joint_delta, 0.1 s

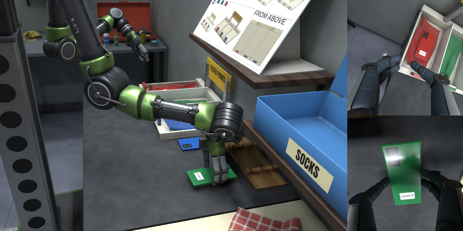R joints 37 12 78 35 -109 61, 458 -431 27, 4 -2 -100, -5 -100 1, 64, tips 0 -40 145, 12 41 147, -12 41 146. L joints 38 -11 120 58 -101 71, 444 329 164, 49 -5 -87, 20 -96 17, 21, tips 0 20 145, 12 -18 146, -12 -18 146. Torso joints 666. Base. Camera 72 -1087 625, 31 82 -47, 94 -34 3

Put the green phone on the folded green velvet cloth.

R502485539513488506485t500523495i500479497m500479497 L500500500500500500501t500500500i500500500m500500500 B500500500
